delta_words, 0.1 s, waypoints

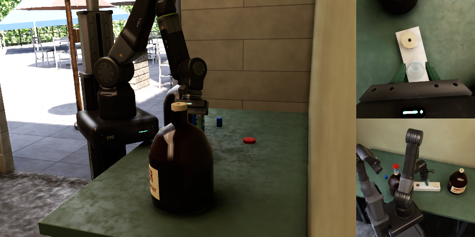R 24 376 1130, -9 95 -31, -96 0 27, 52. Camera 1204, -1 27 96, 100 4 0

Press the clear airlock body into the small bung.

R away 1 ccw 1 close 51
